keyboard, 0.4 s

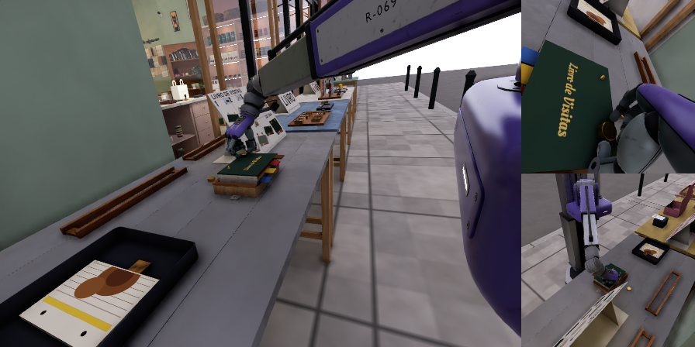R -87 244 738, 0 100 2, -77 1 -64, 15, tips 17 24 104, 17 72 106, 6 36 87, -8 31 79, -18 32 70. Base. Camera 1107, -5 39 92, 99 12 0

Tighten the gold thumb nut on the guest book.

> a1 q19
